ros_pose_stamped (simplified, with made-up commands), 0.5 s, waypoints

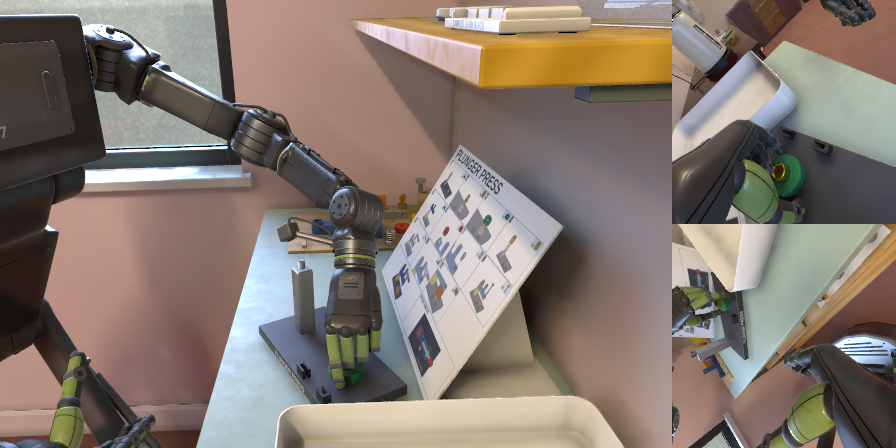R 402 -179 102, -37 91 17, 34 30 -89, 96, tips 15 -12 123, 21 106 124, 4 106 125, -13 107 122, -28 104 102. L 584 61 35, 0 1 -100, -33 94 1, 39, tips 15 -9 124, 15 -83 125, 6 -43 74, -10 -41 66, -22 -39 59. Base. Camera 859 -511 504, -41 83 -37, 90 43 -3
right_pose: {position: {x: 0.4017, y: -0.1787, z: 0.1018}, orientation: {x: -0.589, y: -0.261, z: -0.024, w: 0.765}}
right_gripper: {position: 0.0960}
right_thumb: {thumb_x: 0.0149, thumb_y: -0.0120, thumb_z: 0.1231}
right_index: {index_x: 0.0211, index_y: 0.1056, index_z: 0.1242}
right_middle: {middle_x: 0.0040, middle_y: 0.1063, middle_z: 0.1253}
right_ring: {ring_x: -0.0125, ring_y: 0.1067, ring_z: 0.1216}
right_little: {little_x: -0.0281, little_y: 0.1044, little_z: 0.1022}
left_pose: {position: {x: 0.5836, y: 0.0607, z: 0.0355}, orientation: {x: 0.168, y: -0.986, z: -0.006, w: 0.001}}
left_gripper: {position: 0.0391}
left_thumb: {thumb_x: 0.0150, thumb_y: -0.0093, thumb_z: 0.1239}
left_index: {index_x: 0.0153, index_y: -0.0833, index_z: 0.1253}
left_middle: {middle_x: 0.0061, middle_y: -0.0434, middle_z: 0.0742}
left_ring: {ring_x: -0.0097, ring_y: -0.0406, ring_z: 0.0659}
left_little: {little_x: -0.0215, little_y: -0.0391, little_z: 0.0589}
base: {forward: 0.0000, left: 0.0000, turn_left: 0.000}

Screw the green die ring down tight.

right_pose: {position: {x: 0.4020, y: -0.1779, z: 0.1016}, orientation: {x: -0.590, y: -0.261, z: -0.024, w: 0.764}}
left_pose: {position: {x: 0.5831, y: 0.0587, z: 0.0358}, orientation: {x: 0.493, y: -0.870, z: -0.001, w: 0.001}}
left_gripper: {position: 0.0310}
left_thumb: {thumb_x: 0.0151, thumb_y: -0.0148, thumb_z: 0.1240}
left_index: {index_x: 0.0153, index_y: -0.0782, index_z: 0.1253}
left_middle: {middle_x: 0.0061, middle_y: -0.0432, middle_z: 0.0742}
left_ring: {ring_x: -0.0098, ring_y: -0.0403, ring_z: 0.0653}
left_little: {little_x: -0.0214, little_y: -0.0394, little_z: 0.0588}
